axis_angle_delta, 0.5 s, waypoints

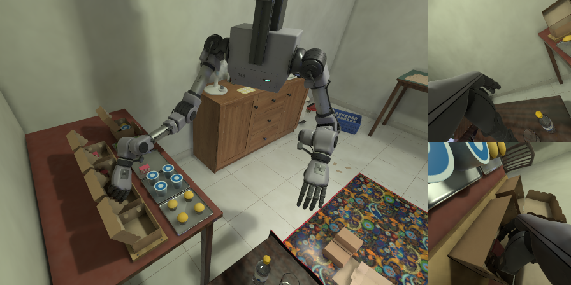R 690 -354 840, 45 -40 -80, 57 82 -9, 13, tips 15 27 124, 22 66 125, 5 43 70, -11 40 63, -27 38 57. L 420 340 957, 18 0 -98, -98 0 -18, 96, tips 15 12 123, 26 -105 124, 5 -106 125, -16 -106 122, -40 -102 103. Base. Camera 1064 248 1583, -74 -33 -59, -44 90 5

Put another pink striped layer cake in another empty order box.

right position: 0.0 0.0 -0.6; rotation: -0.24 -0.77 0.59 0.1; gripper: 1.6; thumb: 0.0 -0.3 0.0; index: 0.0 0.2 0.0; middle: 0.0 0.0 0.1; ring: 0.0 0.0 0.0; little: 0.0 0.0 0.0
left position: 0.0 0.0 0.0
base: 0.0 0.0 0.0
